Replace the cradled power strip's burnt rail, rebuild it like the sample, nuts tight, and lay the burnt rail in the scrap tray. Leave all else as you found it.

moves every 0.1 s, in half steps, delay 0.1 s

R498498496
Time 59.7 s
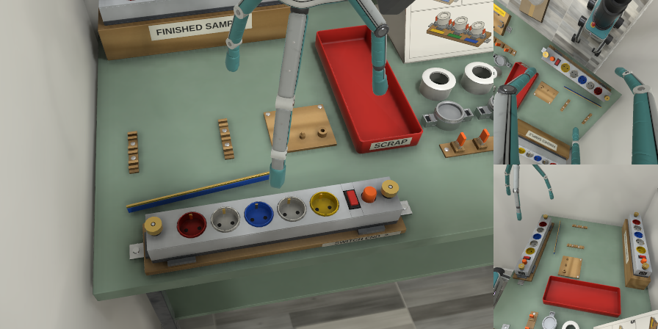C554 R508591336500600500404500473175t500404700i583548700m417548700e598534331

B504499500
B514497500
B521495500
B519495500
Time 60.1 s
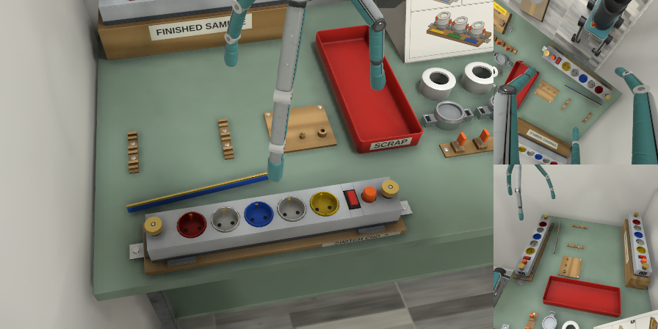C554 R507590339500600500404500473175t500404700i583548700m417548700e598534333

hold
hold
hold
hold
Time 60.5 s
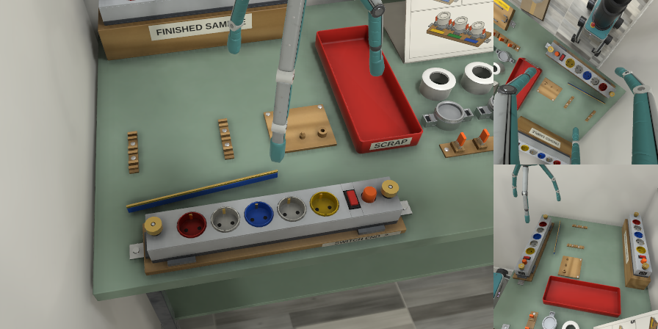C554 R508590343500600500404499473175t500404700i583548700m417548700e598534339

hold
hold
hold
R500498498
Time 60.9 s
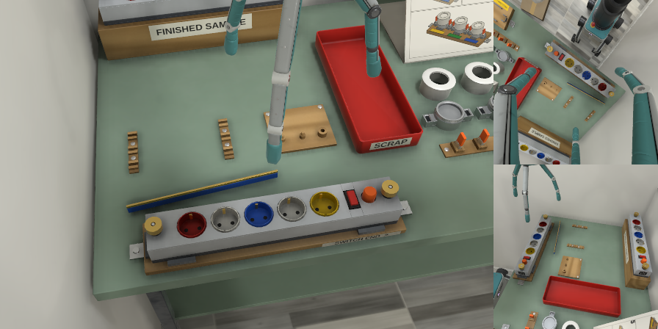C554 R508591343500600500404500473175t500404700i583548700m417548700e597534338

hold
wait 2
Re499522512
Re495546524
Re490568535
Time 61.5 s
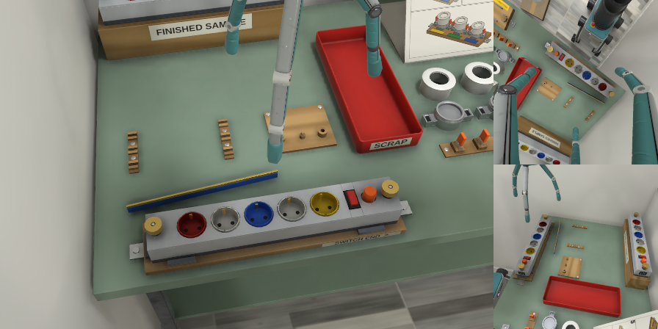C554 R508591343500600500404500473175t500404700i583548700m417548700e597535339

Re480580539
Re478582537
Re472584534
Re470584530
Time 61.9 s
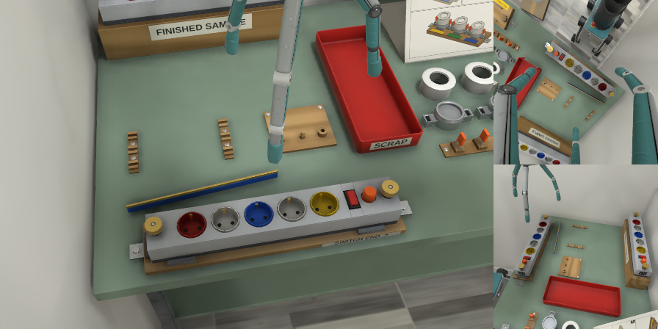C554 R508591343500600500404500473175t500404700i583548700m417548700e595547345

Re473566521
hold
hold
hold
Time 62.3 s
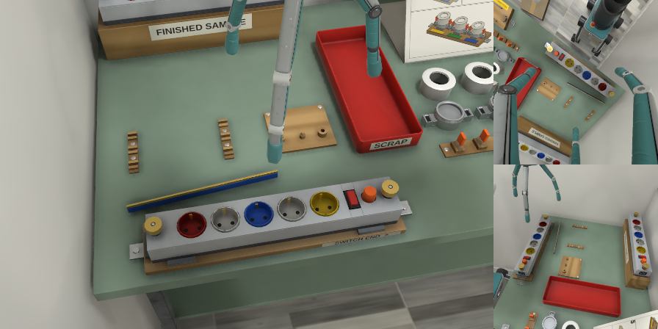C554 R508591343500600500404500473175t500404700i583548700m417548700e590558349

hold
R510506495500524500500t500504500i497498500m503498500e534474490
R522516497502550500500t500509500i492495500m508495500e563438477
R540530496502584500500t500512500i490494500m510494500e590404455
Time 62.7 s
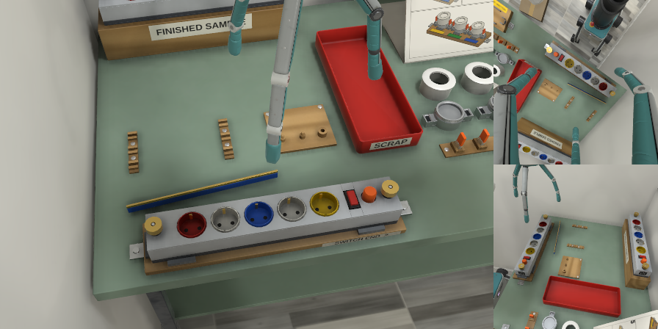C554 R508592343500600500402500480174t500407700i581547700m419547700e591557348

R552542495500606500500t500511500i490495500m510495500e594414451
R560554497500622500500t500511500i490495500m510495500e592450459
R562560499500626502500t500511500i490495500m510495500e581482470
R560562497500628502500t500511500i491494500m509494500e579502476
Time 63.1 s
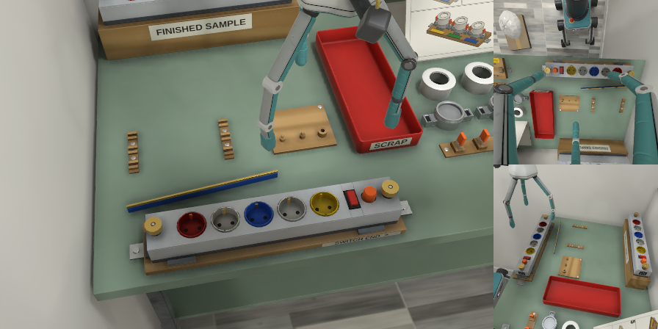C554 R519601343500600500412500548139t500424700i565538700m435538700e608543340

R560564495500628502500t500511500i491494500m509494500e573510478
R560564495500628500500t500511500i491494500m509494500e569508476
R560566497500628500500t500511500i490495500m510495500
R560566497500628500500t500511500i490495500m510495500
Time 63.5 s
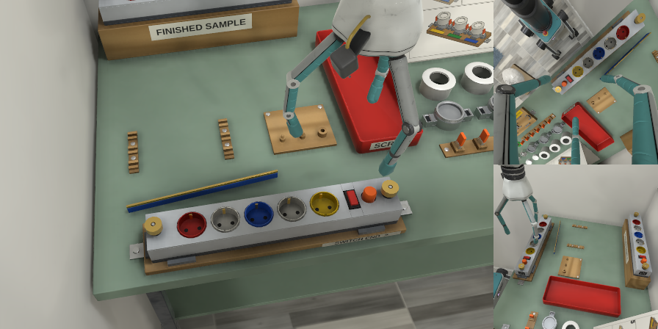C554 R529612343500600500469500595111t500439700i554531700m446531700e620543336

R560568497500628500500t500511500i490494500m510494500
R560572495500628500500t500511500i490494500m510494500e561524477
R558572495500624500500t500512500i490494500m510494500e557526477
R550566495500610500500t500512500i490494500m510494500e551526479
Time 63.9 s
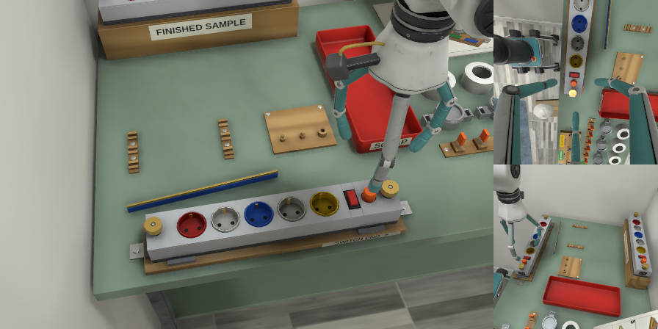C554 R538623343500600500534500594085t500452700i543525700m457525700e628546333

R540556496500590500500t500512500i490494500m510494500e545528484
R524538497500556500500t500512500i489494500m511494500e527516489
R510518497502528500500t500513500i489494500m511494500e518510493
Rt500513500i489494500m511494500
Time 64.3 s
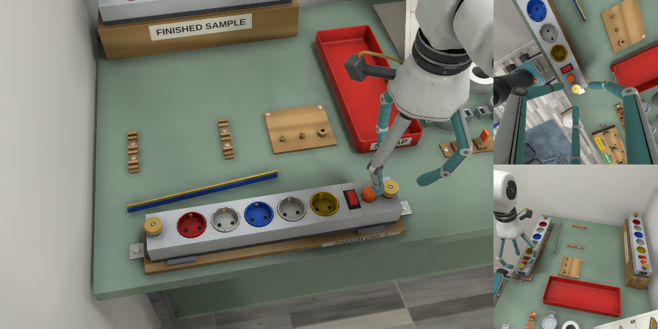C554 R545632343500600500574500568054t500468700i529517700m470517700e635550330

Rt500512500i489494500m511494500
Rt500506500i495497500m505497500
Rt500504500i495497500m505497500
Rt500505498i495497498m505497498
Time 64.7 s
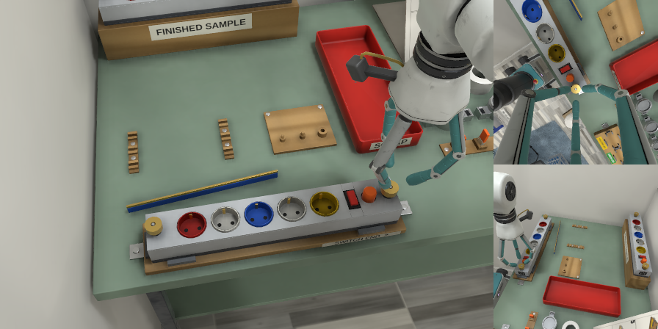C554 R545632343500600500575500566029t500481700i519511700m481511700e635550330

Rt500513496i485491495m515491495
R498496494t500499500i499499500m501499500
hold
hold
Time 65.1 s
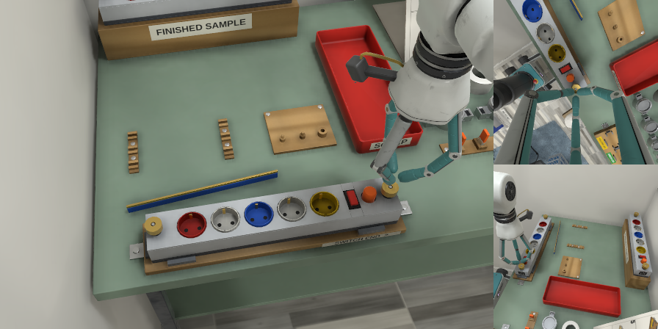C554 R545632342500600500575500566013t500487698i511506698m489506698e635550330

hold
R498496498
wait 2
R498514500500538500500t500504500i496498500m504498500
R500528500500570500500
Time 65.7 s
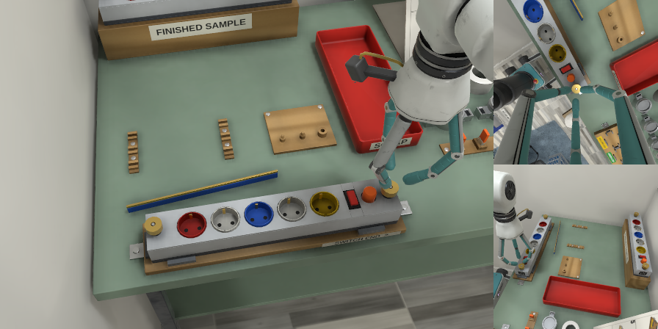C554 R545633342500600500578500562020t500483699i514508699m486508699e635550330

R500526500500566500500t500505500i496498500m504498500
R500516500500538500500t500503499i496498499m504498499
R498510498500514500500t500516494i480489491m520489491
R498514496t500503499i496497498m504497498
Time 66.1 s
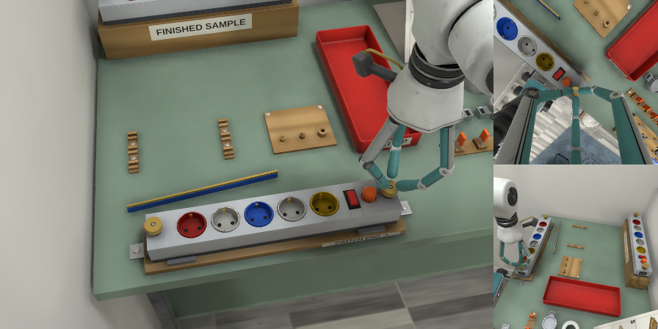C554 R545636343500600500593500538008t500489699i509505699m491505699e635551331

R498512496t500512496i484491493m516491493
Rt500496503i505503503m495503503
R500502498t500498501i500501501m500501501
R500500498t500496502i504503502m496503502
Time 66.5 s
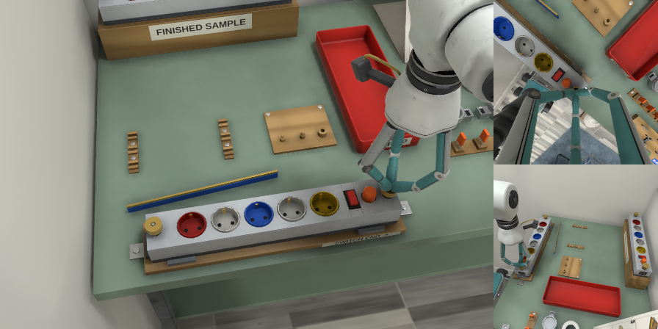C554 R545638343500600500593500537000t500493698i506503698m494503698e634552331

Rt500496501
Rt500495502i504502502m496502502
Ri504502502m496503502
R498504498t500495502i505503502m495503502
R498504498500476500500t500495502
R498506496500432500500i505503502m495503502e504508500
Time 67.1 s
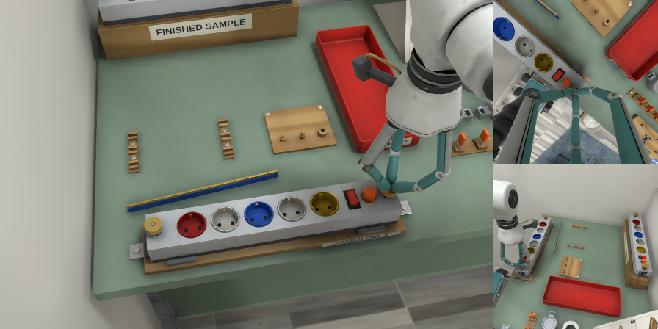C554 R545638343500600500593500537004t500491699i507504699m493504699e635552331

R500506496500390500500t500494502
R500506496500366498500i505502502m496504502
R500506496500358498500t500498501i505501502e506522504
R500506498500356498500t500503499m497505502
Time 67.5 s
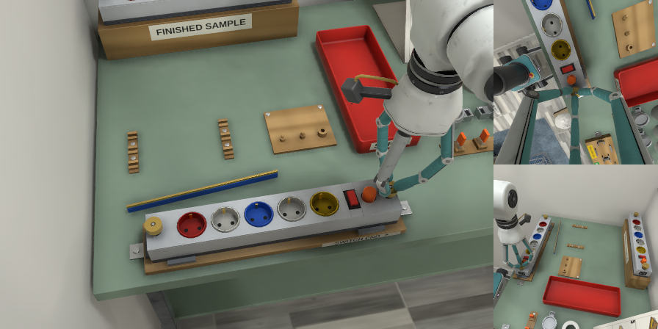C554 R545638343500600501555499584010t500486701i508507699m491503699e635553331

R500506498498356498500i506500502m497506502e510520501
R500506498498356498500
R500506498498356498500t500502499i506499502e506516502
R498506496498356500500m497506502
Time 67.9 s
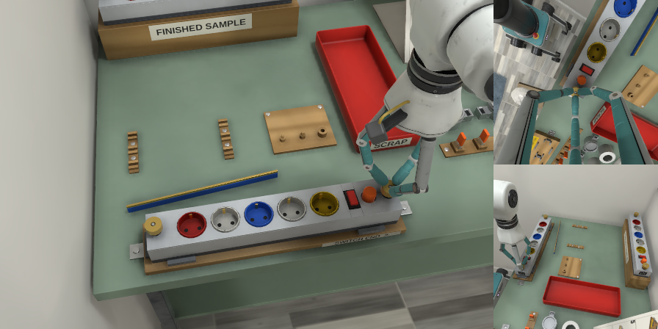C554 R545638343500600501475500597009t500489700i509506699m491504699e635555332

R498506496500356500500m496506503
R498506496500356500500e506520502
R498506496500356498500
R498506496500356498500i506500503
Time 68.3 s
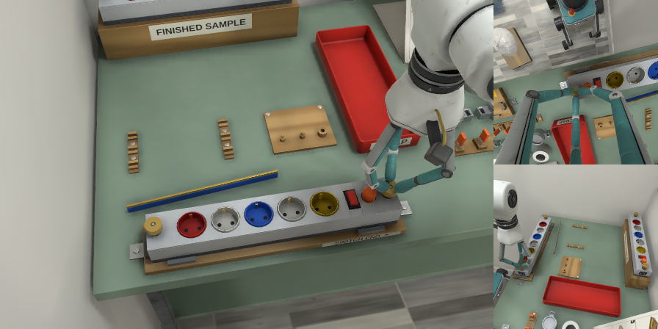C554 R545638343499600501412499547009t500489699i509506699m491506699e636558333

R500506496500356498500e506520502
R500506496498356498500
R500506496498356498500e504516502
R500506498500356498500m496504502
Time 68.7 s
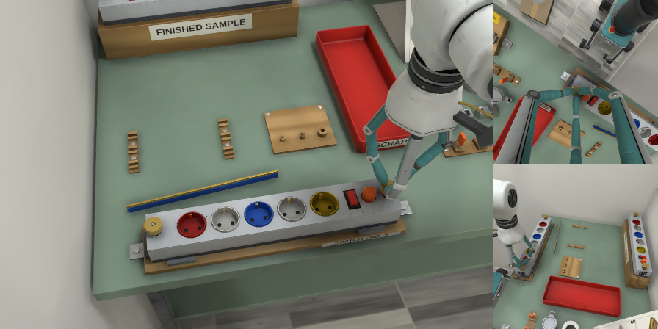C554 R545638343500600500406500466009t500490699i509506700m491506700e636560333

R500506498500356498500i505499502e508512500
R500508496500356500500i505499502m496503502
R500506496500356498500m502497499
R500506498500356500500m503496498
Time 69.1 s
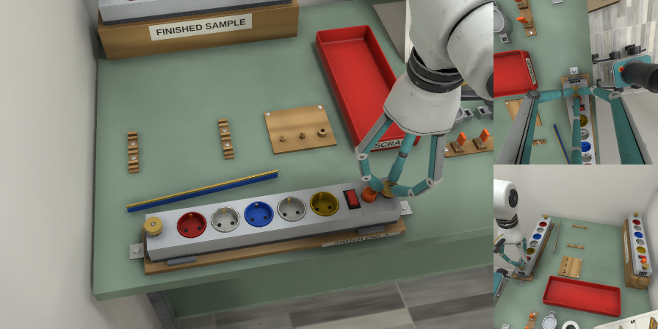C554 R545637343500600500462500407012t500490699i509506700m487509702e636562334

R500506500500356500500i505499502e506516500
R500506500500356500500t500500501
R500506498500356500500
R500506498500356500500e504518500
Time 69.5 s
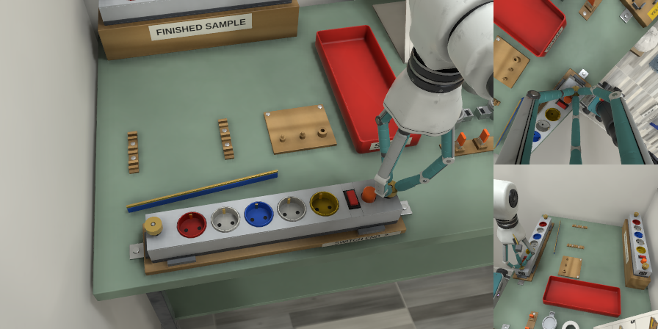C554 R545638343500600500543500410009t500490700i509506700m490506700e636564334

R500506498500356500500t500499500
R500506498500356500500e508512498
R498506498500382500500t500499500i505497502
R498506498500426500500t500499500
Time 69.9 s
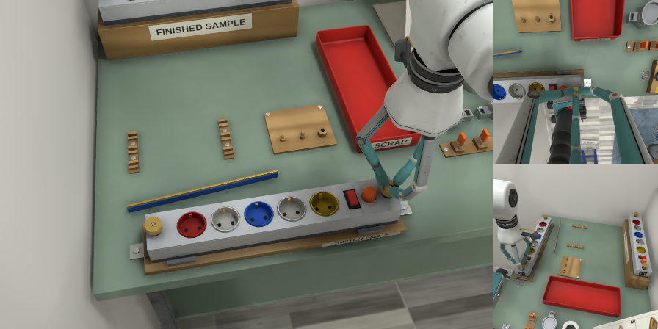C554 R545637343500600500596500471009t500490699i509506700m490506700e636566334

hold
Rt500499500i506497501
hold
hold
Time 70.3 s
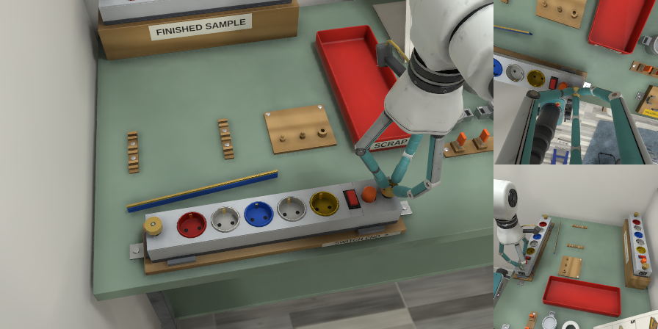C554 R545638343501600501600500492009t500489699i509506699m490506700e636566335

hold
R498498498
R498492498500506500500i506496502
R496492498500544500500
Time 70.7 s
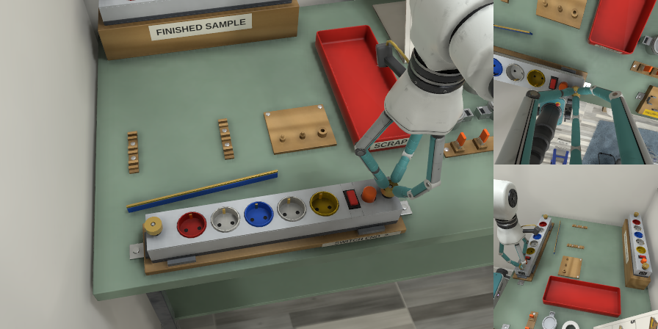C554 R545637343500600500600500492010t500489699i510504699m490506700e636566335

R498492498500588500500i503499501
R498494496500622502500i496502499e504492494
R498496498500636502500i495503499
R498498498500640500500e504484494
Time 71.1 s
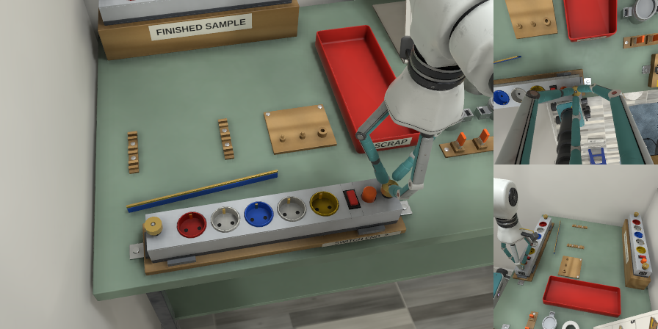C554 R545637343500600500584500445011t500489699i512504700m490506700e636565334

R500498498500640500500
R498498498500640500500
R498498496500640500500e508488494
R498498498500642500500
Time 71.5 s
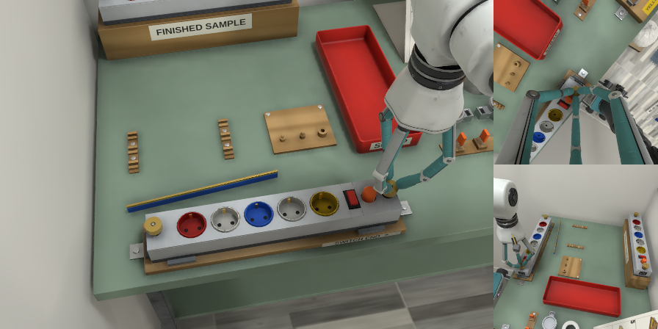C554 R545637343500600500507500400010t500489699i510505700m490506700e636562334

R498498498500642500500
R500498498500642500500
R500498498500640500500e504488494
R500498496500640500500
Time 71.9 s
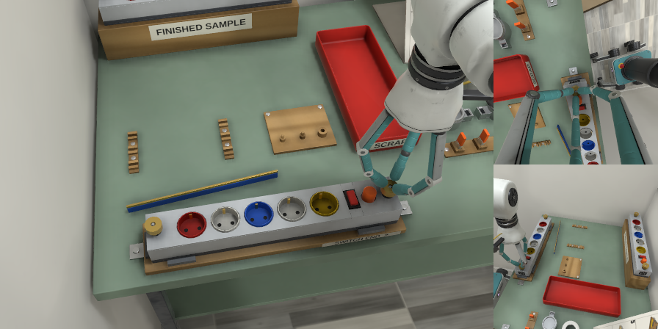C554 R545637343500600500439500421010t500489699i510505700m490506700e636561333

R498498496500640500500
R498498496500640500500e500488496
R498498498500642500500
R498498498500642500500
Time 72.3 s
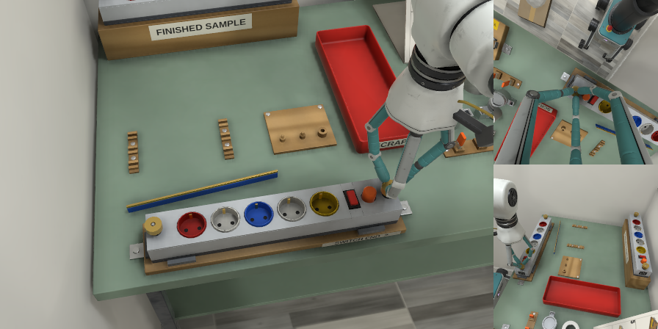C554 R545637343500600500400500491010t500489699i510505700m490506700e636558333

R498498498500642500500e506490494
R500498498500640500500
R500498498500640500500e506484492
R498498496500640500500
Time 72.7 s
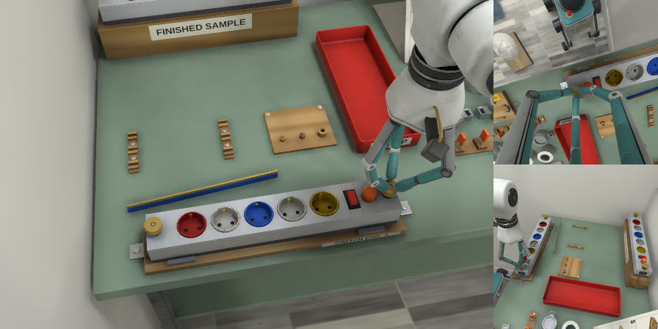C554 R545637343500600500426500568010t500489699i510505700m490506700e635556332

R498498496500642500500
R498498498500642500500e504488494
R498498498500642500500
R500498498502640500500
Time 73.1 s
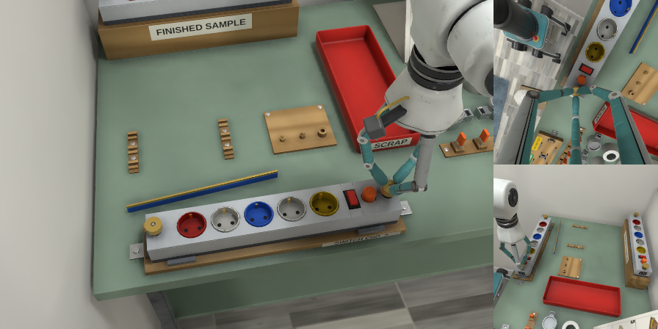C554 R545637343500600500510500599010t500489699i510505700m490506700e635553331

R498498498502640500500e504488494
R498498498500640500500
R498496498500634500500e502482492
R500498496500596500500
